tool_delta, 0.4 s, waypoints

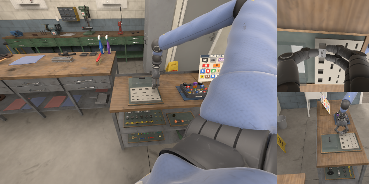R 142 549 733, 0 100 -3, 8 -3 -100, 17, tips 0 -22 158, 15 17 159, -15 17 160. Base. Head -37 40. Camera 612, 0 65 76, 100 0 0

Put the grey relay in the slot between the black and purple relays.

R539502453500500500485t500509496i500493497m500492497 E501500
